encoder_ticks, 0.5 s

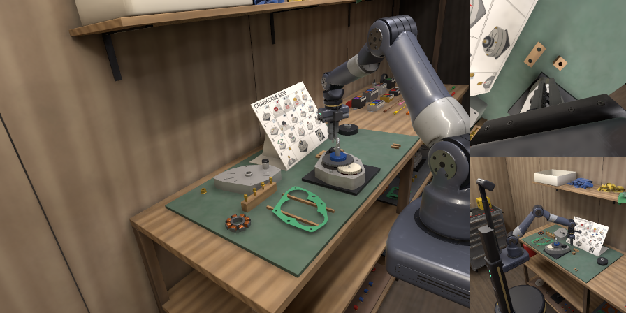R joints 34 51 61 0 67 -1, 528 -319 113, 0 0 -100, -55 -84 0, 9. Torso joints 529. Base. Camera -8 766 581, 66 -64 -40, -73 -67 -13
2438,2633,2747,2047,2809,2038,9,529,0,0,2048

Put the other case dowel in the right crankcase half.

2453,2477,3008,2052,2705,1827,6,529,0,0,2048
